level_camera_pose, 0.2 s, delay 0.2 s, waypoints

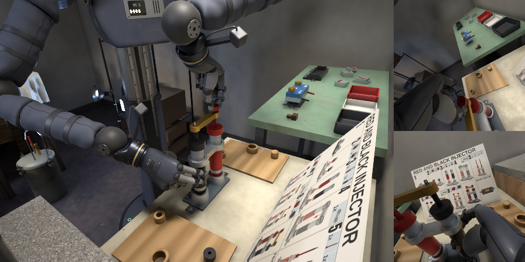R -24 369 471, 70 57 43, 53 0 -85, 30, tips 15 25 124, 24 70 125, 6 70 125, -10 43 56, -22 42 51. L 30 217 542, 0 100 0, -43 0 -90, 17, tips 15 -30 123, 24 -63 125, 5 -62 125, -10 -43 56, -22 -41 51. Base. Camera 475, -3 47 88, 100 6 0
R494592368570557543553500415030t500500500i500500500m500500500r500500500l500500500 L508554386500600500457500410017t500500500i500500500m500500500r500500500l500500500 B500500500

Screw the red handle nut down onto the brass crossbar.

R494593368569558543553500415015t501533487i497481494m499483494l501499501 L508554385500600500496500400023t500503500i500496500m500496500l501500500
